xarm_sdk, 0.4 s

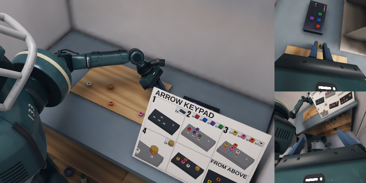R 344 -204 1179, -5 83 -55, 92 -17 -35, 110. L 357 589 877, 67 -13 -74, -19 -98 -1, 17. Base. Camera 491 -307 1852, -19 65 -73, 95 30 2
right.set_servo_cartesian([343.8, -204.3, 1179.4, -147.7, -49.6, 54.0])
right.set_gripper_position(850)
left.set_servo_cartesian([356.8, 588.5, 877.2, -179.6, -42.7, -11.4])
left.set_gripper_position(132)
base.move(0.0, 0.0, 0.0)

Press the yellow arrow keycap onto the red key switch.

right.set_servo_cartesian([343.7, -204.4, 1179.3, -147.7, -49.6, 54.0])
left.set_servo_cartesian([435.1, 590.5, 876.4, -178.8, -42.8, -11.3])
left.set_gripper_position(3)
base.move(0.0, -0.1, 0.0)
